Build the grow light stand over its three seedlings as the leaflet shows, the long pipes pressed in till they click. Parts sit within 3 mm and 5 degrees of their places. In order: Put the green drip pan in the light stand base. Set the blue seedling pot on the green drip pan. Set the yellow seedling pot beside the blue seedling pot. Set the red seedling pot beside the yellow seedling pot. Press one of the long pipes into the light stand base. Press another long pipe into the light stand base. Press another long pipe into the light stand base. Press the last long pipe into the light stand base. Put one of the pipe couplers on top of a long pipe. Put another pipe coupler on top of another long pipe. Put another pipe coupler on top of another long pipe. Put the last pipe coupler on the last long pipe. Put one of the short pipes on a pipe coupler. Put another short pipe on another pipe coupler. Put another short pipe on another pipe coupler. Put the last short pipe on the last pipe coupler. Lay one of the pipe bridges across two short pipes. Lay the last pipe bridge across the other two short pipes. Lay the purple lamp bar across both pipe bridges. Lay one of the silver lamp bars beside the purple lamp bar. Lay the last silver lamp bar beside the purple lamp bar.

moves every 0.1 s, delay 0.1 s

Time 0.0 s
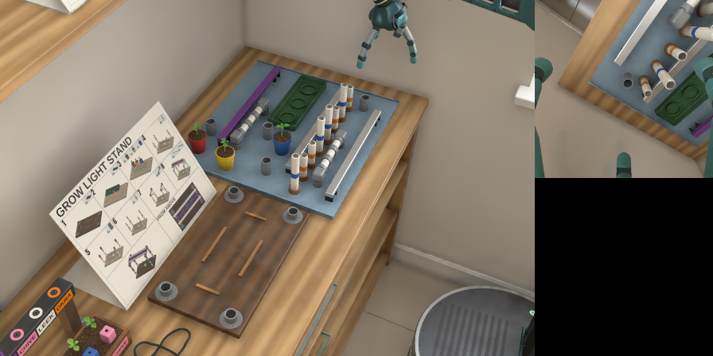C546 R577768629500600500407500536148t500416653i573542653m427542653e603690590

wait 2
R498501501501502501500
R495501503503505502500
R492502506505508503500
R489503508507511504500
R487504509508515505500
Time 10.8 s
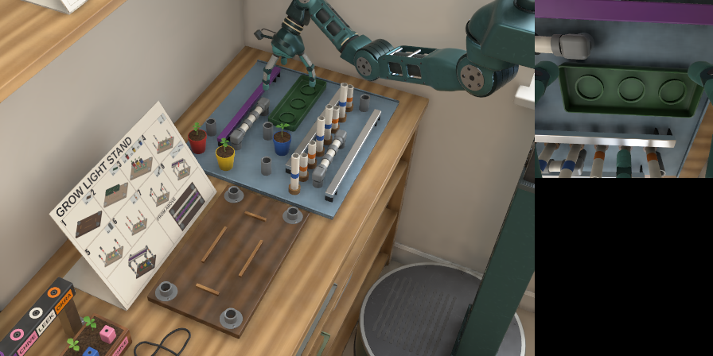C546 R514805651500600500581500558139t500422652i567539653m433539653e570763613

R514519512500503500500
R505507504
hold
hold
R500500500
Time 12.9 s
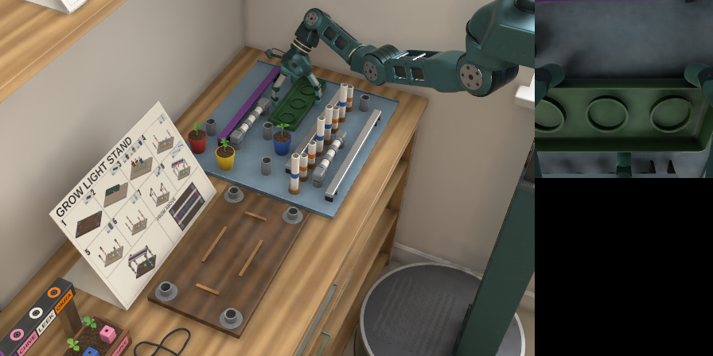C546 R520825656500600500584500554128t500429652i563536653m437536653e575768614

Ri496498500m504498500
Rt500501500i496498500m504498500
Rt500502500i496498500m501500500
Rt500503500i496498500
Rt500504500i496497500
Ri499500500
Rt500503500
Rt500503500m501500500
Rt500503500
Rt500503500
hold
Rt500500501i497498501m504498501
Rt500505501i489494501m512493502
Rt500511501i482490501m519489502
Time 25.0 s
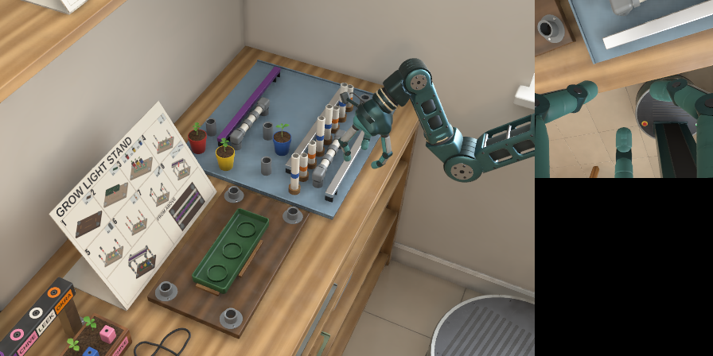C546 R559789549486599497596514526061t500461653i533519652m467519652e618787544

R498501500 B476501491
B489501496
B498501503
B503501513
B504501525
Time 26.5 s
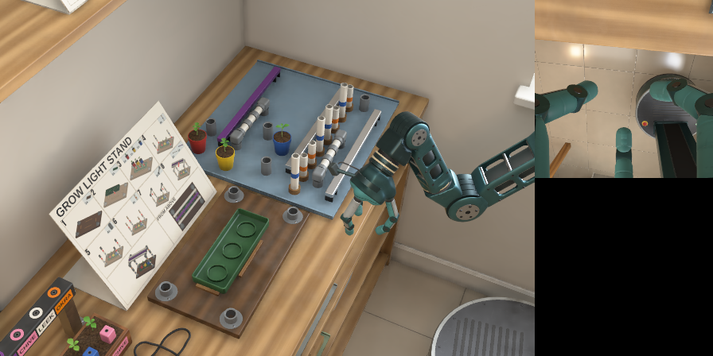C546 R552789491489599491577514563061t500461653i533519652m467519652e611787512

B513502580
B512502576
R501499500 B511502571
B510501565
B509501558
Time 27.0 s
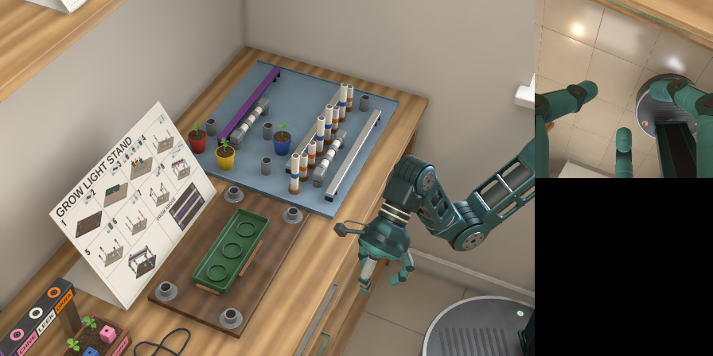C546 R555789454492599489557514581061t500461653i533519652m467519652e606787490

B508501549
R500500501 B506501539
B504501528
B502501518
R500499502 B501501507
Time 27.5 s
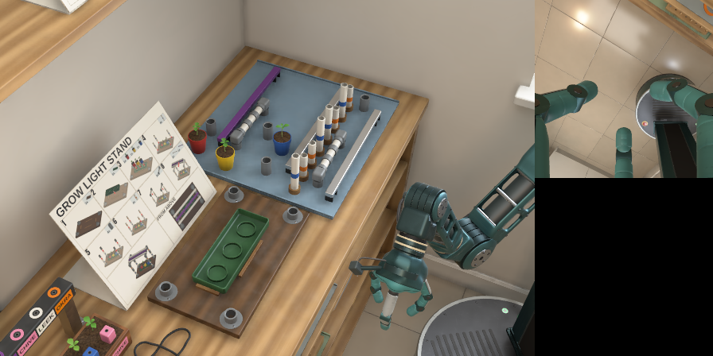C546 R561789436494599488544514589061t500461653i533519652m467519652e606787478

B505501494
R499500501 B512501479
B521500462
R496502501 B529499446
B536499432
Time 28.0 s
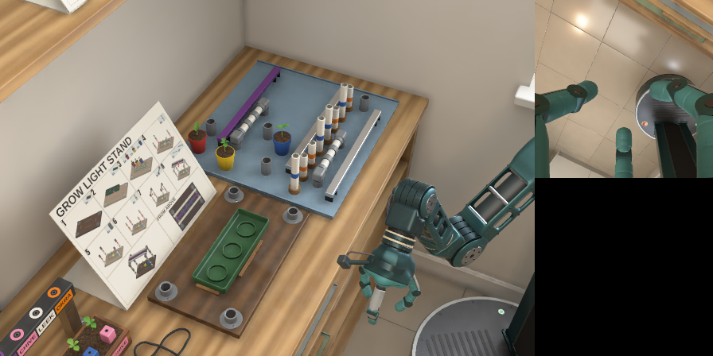C546 R552789441493599488548514586061t500461653i533519652m467519652e601787479

B542498423
R499500502 B546497414
B548496409
B549495408
B548495411
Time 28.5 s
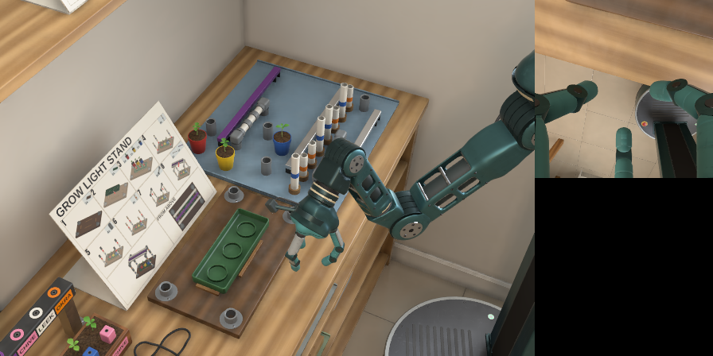C546 R516789476490599490569514571061t500461653i533519652m467519652e575787499

B547495417
B543495425
B538496434
R501499499 B531497446
B524497461
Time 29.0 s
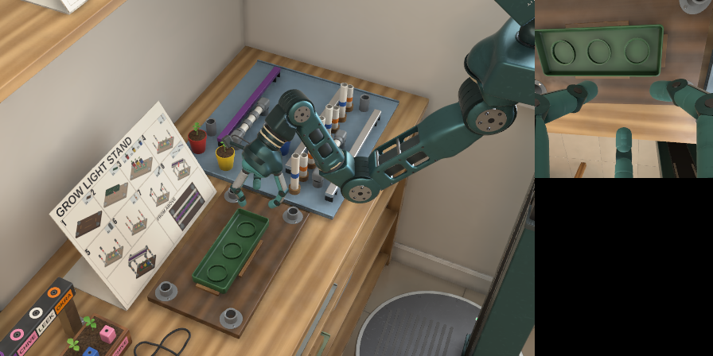C546 R491789519488599493585514551061t500461653i533519652m467519652e553787527

B516498475
R502499498 B508498490
R501499497
hold
hold
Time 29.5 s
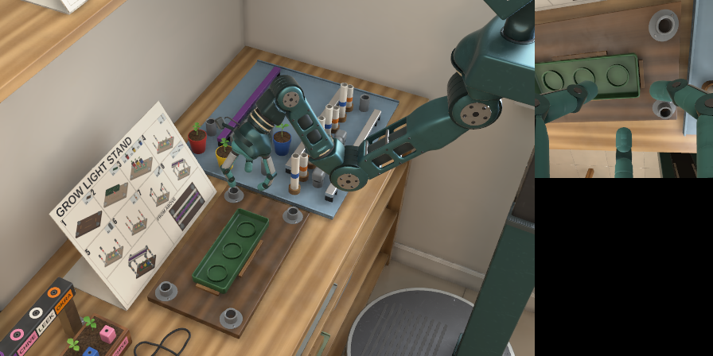C546 R487789530488599494588514545061t500461653i533519652m467519652e548787536

hold
hold
R500497514500503500500 B500500500
R501494528500507500500
R503496540500510500500
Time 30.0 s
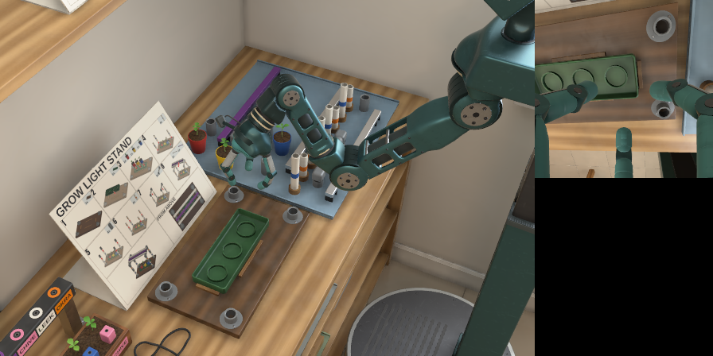C546 R487788533488599494589514543061t500461653i533519652m467519652e548787537

R505501545500511500500
R507504549500511500500
R508506549500511500500
R511507550500512500500
R513508550500513500500
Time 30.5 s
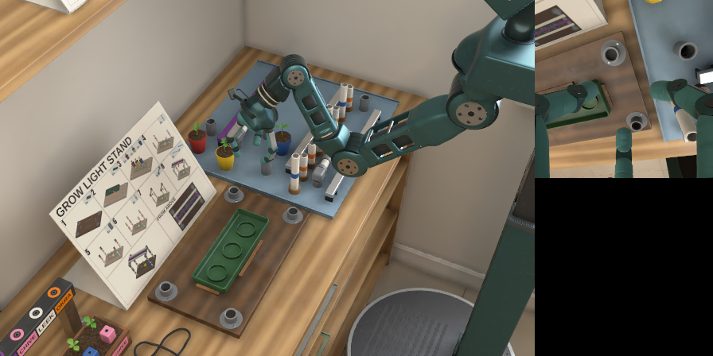C546 R490789556487599496596514525061t500461653i533519652m467519652e551787548

R516509550501513500500
R518510548501512500500
R519511546501512500500
R520512545500512500500
R521512542500511500500
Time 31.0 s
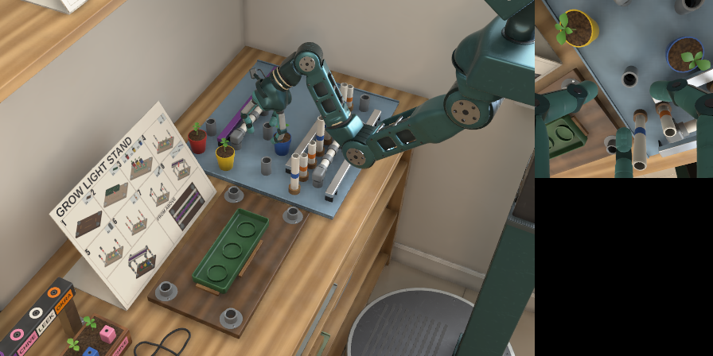C546 R499794581486599499599514503061t500461653i533519652m467519652e559790558

R521513537500510500500
R519515531501509500500
R516515524501507500500
R509510514
R503504505
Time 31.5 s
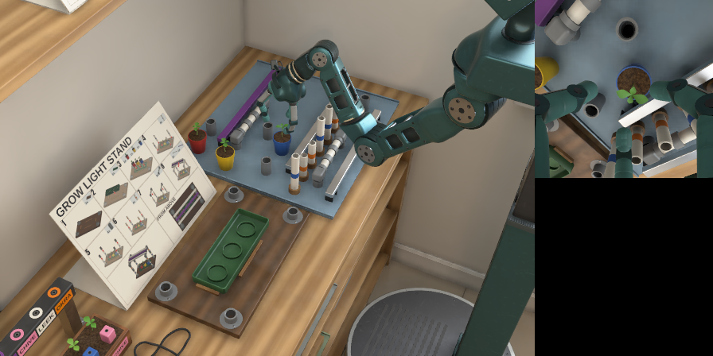C546 R508801598486599502598514488061t500461653i533519652m467519652e568793564

hold
hold
R500506499500501499500
R501512499
R501517499
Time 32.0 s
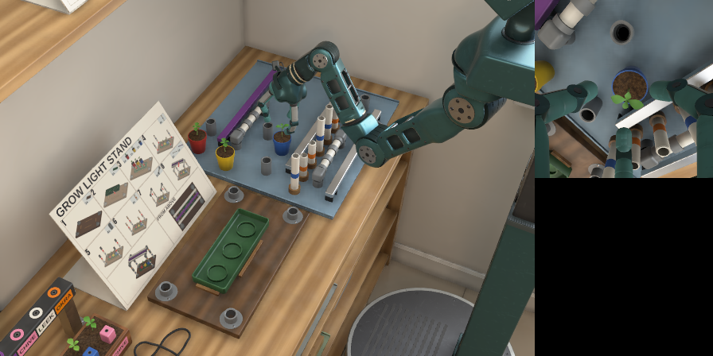C546 R509803598487599502598514487061t500461653i533519652m467519652e569794563

R500518499
R500517500
R500517500
R500516500
R500515500
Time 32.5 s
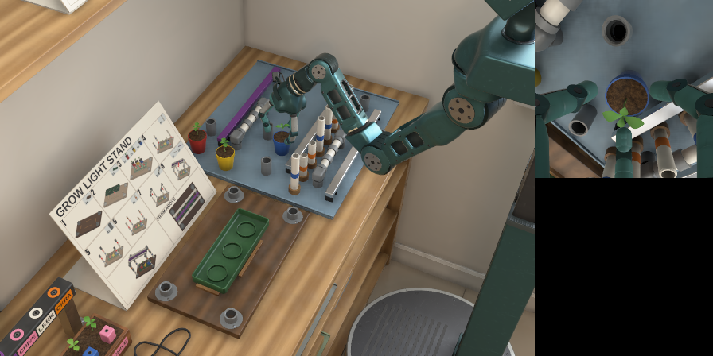C546 R509812598487599502598513487061t500461653i533519652m467519652e572797560

R500513500
R500511500
R500510500
R500509500
hold
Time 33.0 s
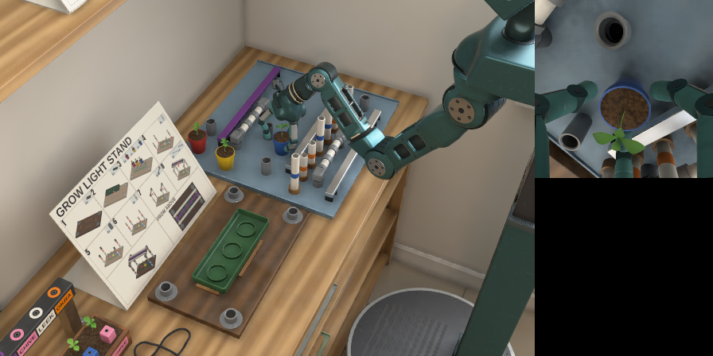C546 R509818598487599502598513487061t500461653i533519652m467519652e574800558

hold
hold
R500500500t500505500i496498500m504498500
hold
Rt500505500i496498500m504498500
Rt500505500i496498500m504498500
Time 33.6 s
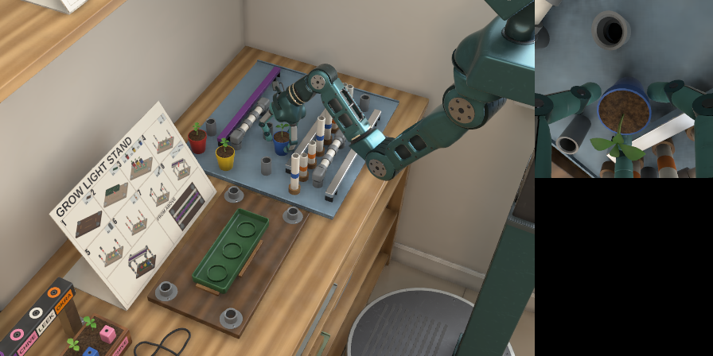C546 R509819598487599502598513487053t500466653i530518652m470518652e575800558

Rt500505500i496498500m504498500
Rt500501500i500500501m504498500
Rt500503499i497498499m503498499
Rt500506498i492496498m507496498
Rt500508497i490494496m508495497
Ri491495497
R500497500
R500493500500500499500
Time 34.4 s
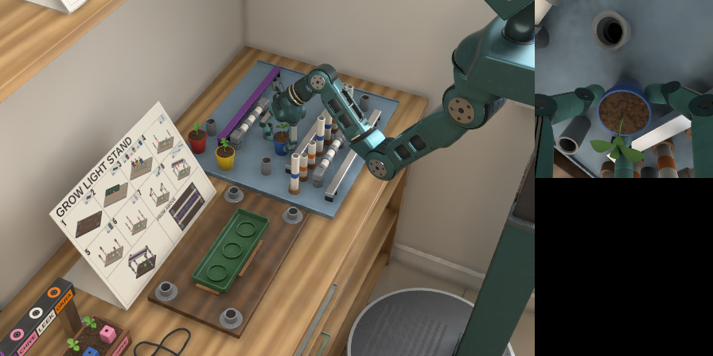C546 R509819598487599502598513487047t500469652i528516652m472516652e575800558

R500488500500500498500t500506498
R500485500
R500483500
R500481500
R500483500
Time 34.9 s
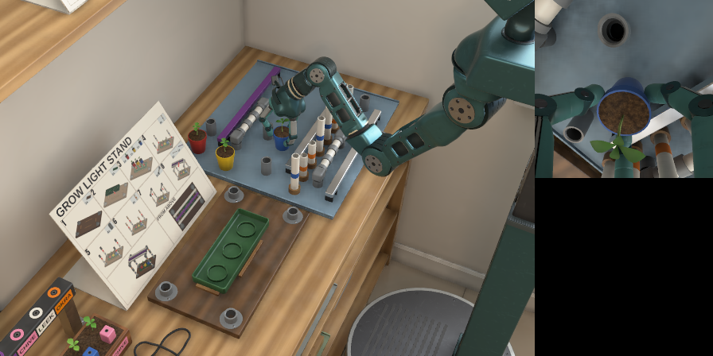C546 R509814598489599502598512487048t500469652i528516652m472516652e572798560

hold
hold
R500500500
hold
R497494496500499500500
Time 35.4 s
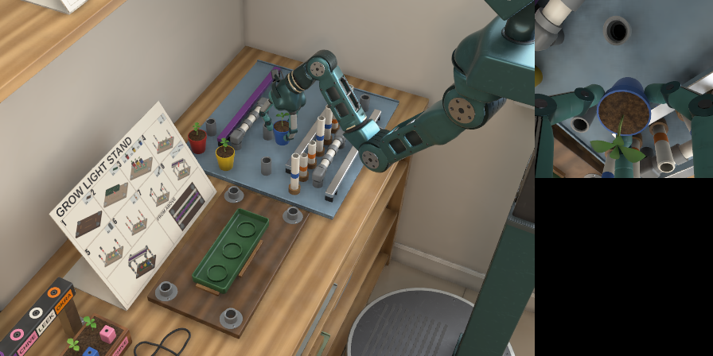C546 R509809598489599502598512487048t500469652i528516652m472516652e570796561

R492483488500497500500
R485477478501494500500
R480479469501492500500
R477484461500490500500
R476487456499489500500
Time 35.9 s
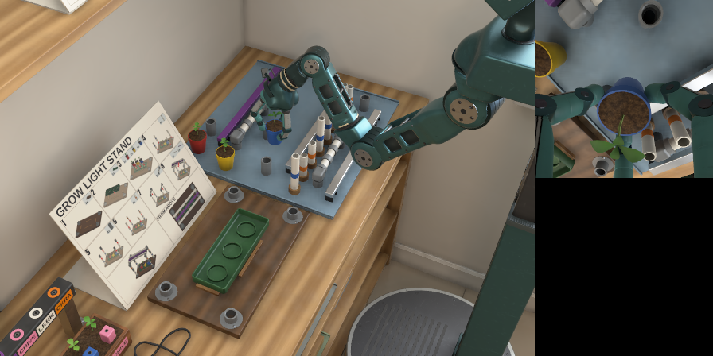C546 R502801588488599502599512496048t500469652i528516652m472516652e565793560

R477490453499488500500
R479492452500488500500
R481494451500488500500
R483497449500488501500
R485499448499488501500
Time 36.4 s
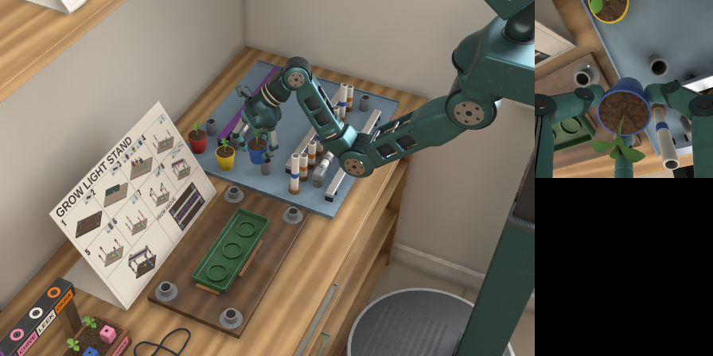C546 R491797564489599499598511517048t500469652i528516652m472516652e556791551

R488501448499488500500
R490502449500488500500
R492505449500488500500
R495508451499489500500
R497511454499490500500
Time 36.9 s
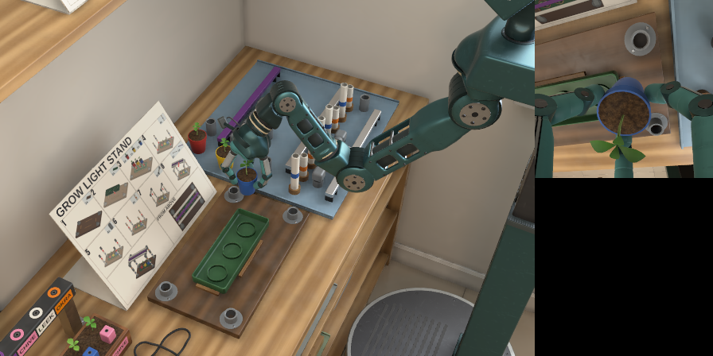C546 R485798537489599497592512537048t500469652i528516652m472516652e552791539

R499515461500492501500
R500521470500493501500
R501519482
R500510493499498500500
hold
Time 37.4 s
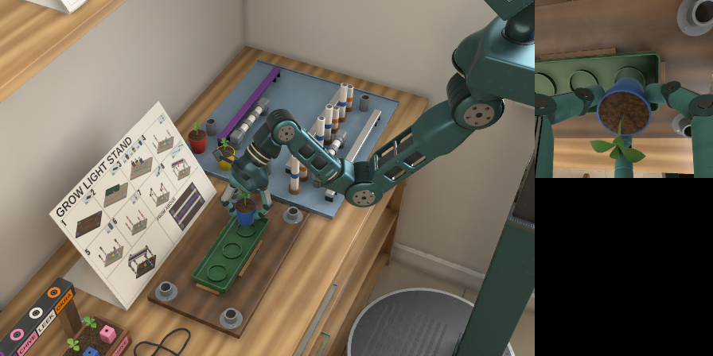C546 R485807521489599495587512548048t500469652i528516652m472516652e556795530

hold
R500499500
hold
hold
R500499500
hold
R500499500
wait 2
R500501500
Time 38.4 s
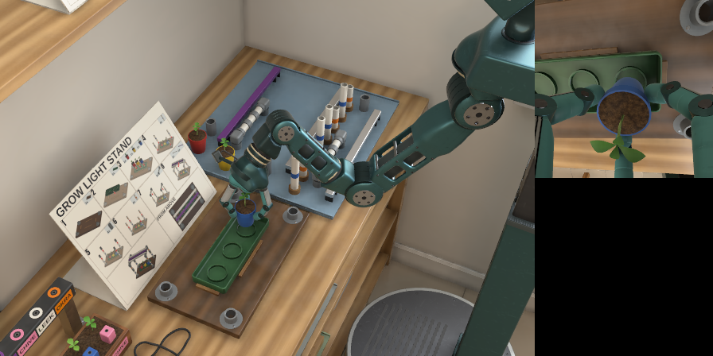C546 R485806521489599495587512548047t500469652i528516652m472516652e556795530

R500503500
R500505500
R501505500
R501505501
R501506501
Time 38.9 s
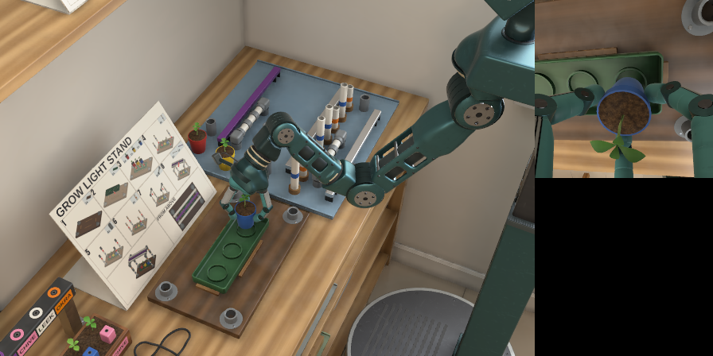C546 R485808521489599495587512548047t500469652i528516652m472516652e557796530

R500506501
R500505500
R500505500
R500505500
R500505500
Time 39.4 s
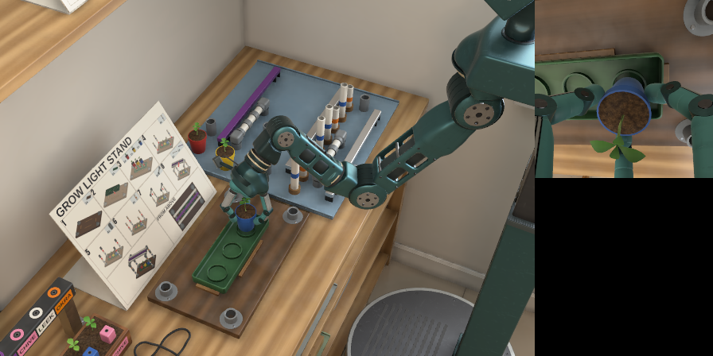C546 R485811521489599495587512548047t500469652i528516652m472516652e558797530

R500505500
R500505500
R500505500
R501506500
R501506500
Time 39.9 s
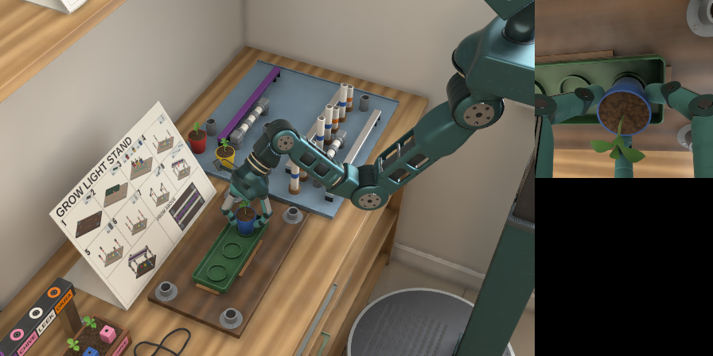C546 R485814521489599495587512548047t500469652i528516652m472516652e560798530

R500504500
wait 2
Rt500503500i496498499m504498499
Rt500501500i499500500m500500501
Rt500499500i501500500m499500500
R500501500t500498500i501501500m499501500
Rt500498500i502501500m498501500
Rt500497500i502501500m498501500
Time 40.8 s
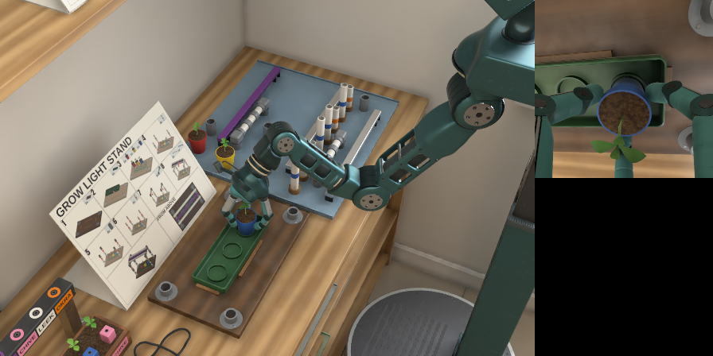C546 R485815521489599494587512548051t500467652i529517653m471517653e561798530

Rt500494500i505503500m495503500
Rt500494500
hold
hold
hold
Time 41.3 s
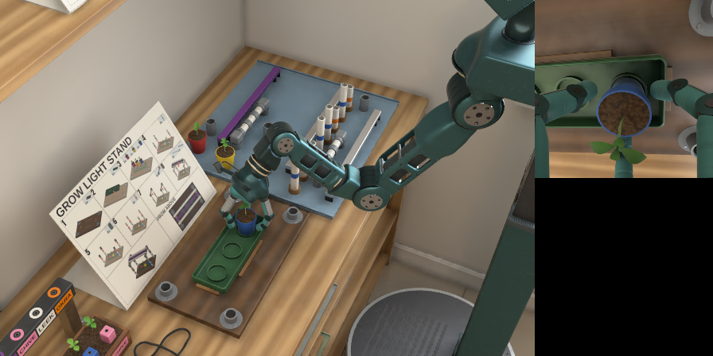C546 R485815521489599495587512548063t500460653i535520653m466520653e561798530

hold
R500494500
R500485500
R500477500
R501473500
R503468503t500501500i499499500m501500500
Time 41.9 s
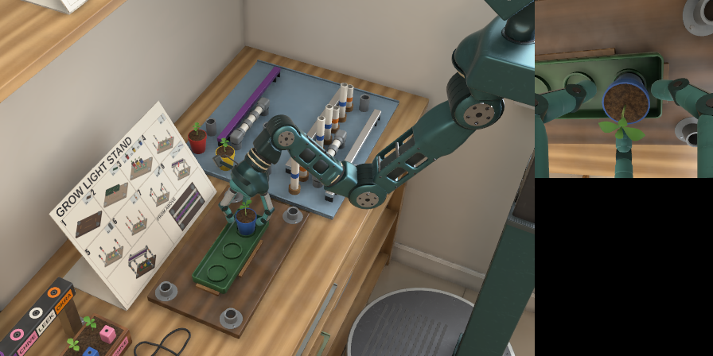C546 R485809521489599495587513548064t500460653i535520653m466520653e558797530

R507465508500501499500
R512466518501502499500
R516472531501502498500
R514480542501502496500
R506487550502503496500
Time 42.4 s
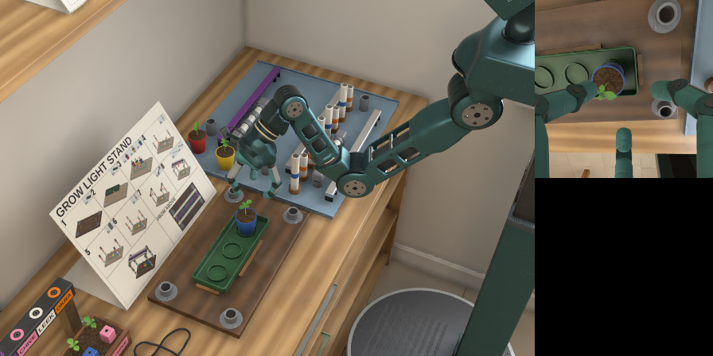C546 R490793531490599496588511546062t500461653i534520653m466520653e551791534

R495494551502503496500
R486499550501503496500
R480502548501503497500
R476504547502502498500
R475506545502502499500
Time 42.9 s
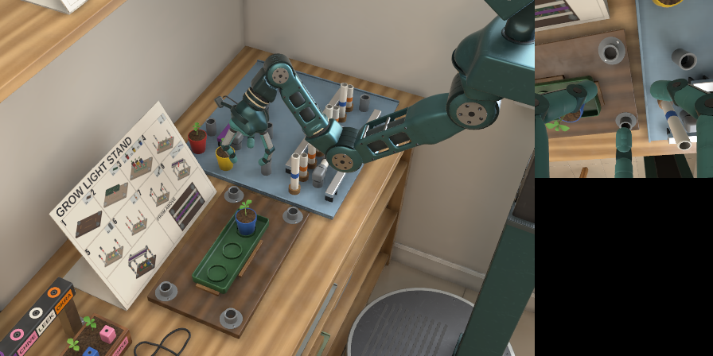C546 R486791556497600498591504541062t500461653i534520653m466520653e547783548

R474508544501502499500
R475510541501502499500
R476512539501501499500
R480515533501501500500
R484519526501501500500
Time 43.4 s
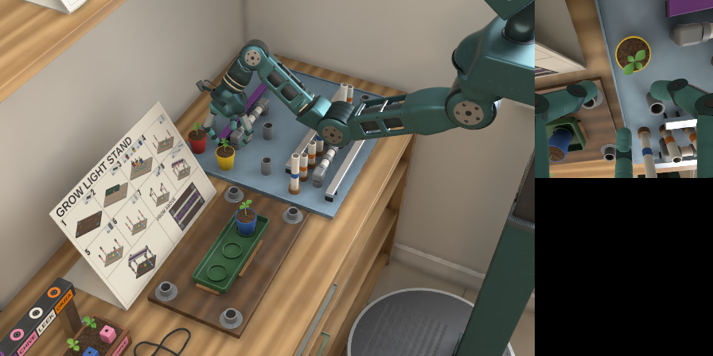C546 R473796578500600499592500539062t500461653i534520653m466520653e542772559

R489517516
R495510507
hold
R500500500
hold
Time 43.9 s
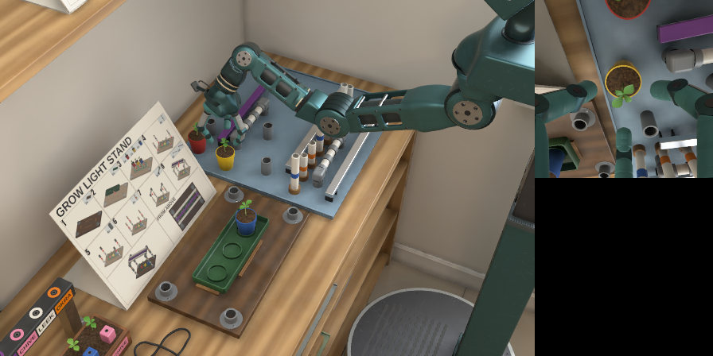C546 R470802584500600500592500539062t500461653i534520653m466520653e541767562

hold
hold
hold
R500501500
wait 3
R499506499
R499512499
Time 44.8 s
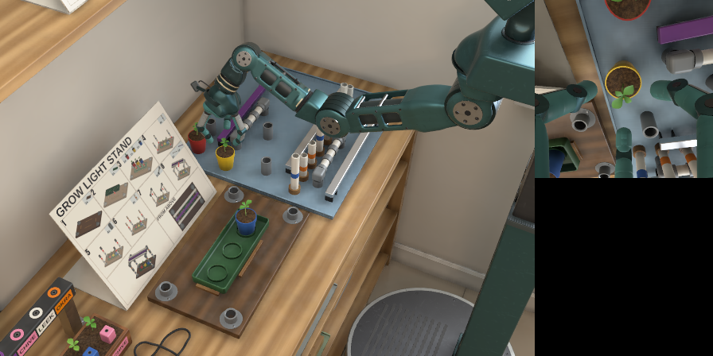C546 R470802584500600500592500538062t500461653i534520653m466520653e541767562

R499517499
R499517500
R500517500
R500516500
R501515500
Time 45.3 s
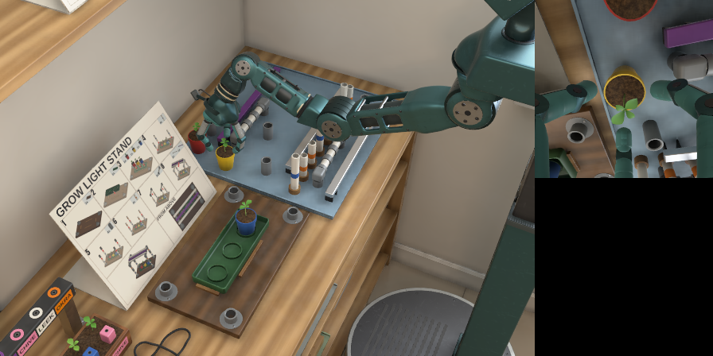C546 R469810583500600500592500538062t500461653i534520653m466520653e542770561

R500515500
R500513500
R500511500
R500510500
R500509500
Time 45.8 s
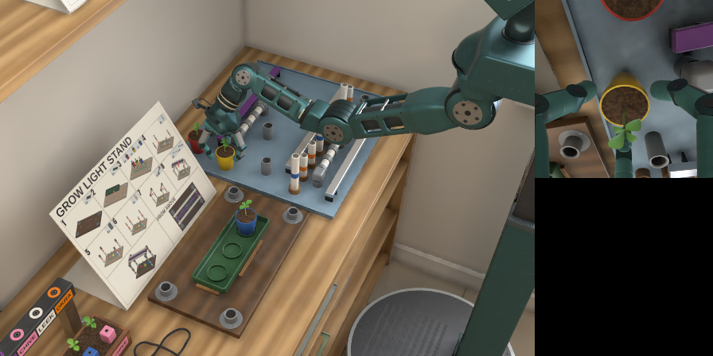C546 R469817583500600500592500538062t500461653i534520653m466520653e543772561

R500505500
hold
hold
Rt500505500i495497500m505497500
hold
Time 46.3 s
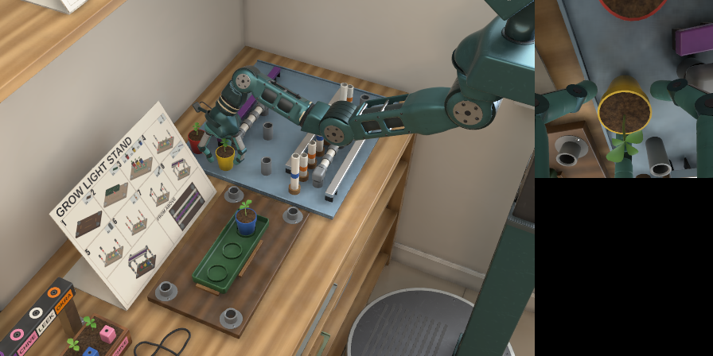C546 R469819583500600500592500539062t500461653i534519653m466519653e544773561

Rt500505500m505497500
Rt500505500i495497500m505497500
Rt500505500i495497500m505497500
Rt500501500i499499500m501499500
Rt500504499i495497498m505497498
Rt500507497i491495496m510494496
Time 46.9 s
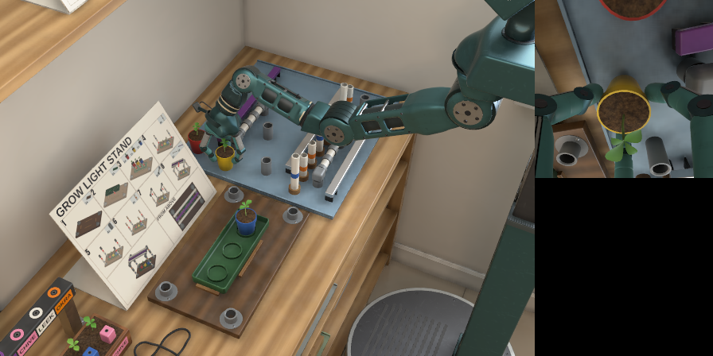C546 R469819583500600500592500539050t500467653i529517653m472516653e544773561

R500498500
R500493500m509495497
R500488500
R500485500
R500483500
